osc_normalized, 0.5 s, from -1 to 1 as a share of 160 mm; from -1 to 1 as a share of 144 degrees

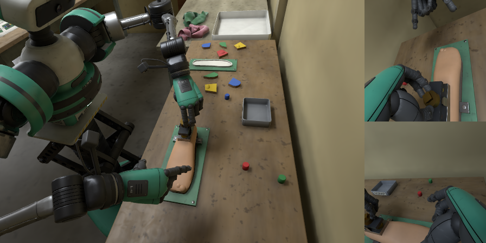R 470 -244 154, 1 77 -64, 100 -2 0, 72, tips 15 -12 123, 15 106 124, 6 43 75, -10 40 67, -21 39 59. L 476 -40 116, -1 0 -100, -51 86 1, 21, tips 13 -31 123, 24 -69 125, 6 -65 123, -10 -40 63, -21 -39 57. Base. Camera 625 -513 595, -23 68 -70, 97 22 -11

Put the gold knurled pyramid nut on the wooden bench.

[0.000, 0.000, 0.000, 0.000, 0.000, 0.000, -0.49, 0.000, 0.000, 0.000, 0.000, 0.000, 0.000, 0.000, 0.000, 0.000, 0.000, 0.000, 0.000, 0.000, 0.000, 0.000, -0.005, -0.001, -0.005, 0.003, 0.005, 0.403, 0.86, 0.011, -0.010, -0.001, 0.000, 0.000, 0.000, 0.000, 0.000, 0.000, 0.001, -0.002, -0.026, -0.003, -0.003, -0.016, 0.000, 0.000, 0.000]
